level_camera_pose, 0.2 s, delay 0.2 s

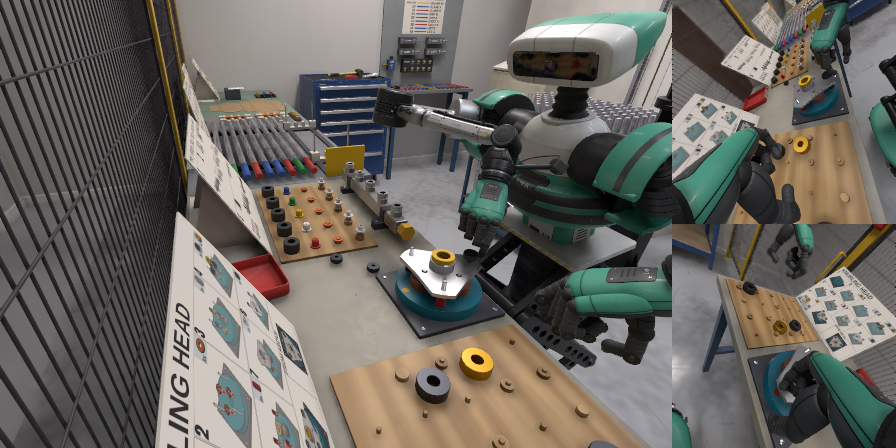R 309 394 619, -1 100 0, -51 0 -86, 22, tips 15 18 124, 17 65 124, 6 43 74, -10 40 66, -21 39 59. L 305 336 315, 0 100 0, 75 0 -66, 23, tips 16 -20 106, 17 -73 107, 6 -44 74, -10 -40 67, -22 -39 60. Base. Camera 480, 1 48 88, 100 -1 0
R577599405499600500449500414022t500500500i500500500m500500500r500500500l500500500 L576584329500600500575500434023t500500500i500500500m500500500r500500500l500500500 B500500500

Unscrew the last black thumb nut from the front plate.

R576599409500600500449500414026i498510502m500501499 L576584329500600500575500434024m500500499
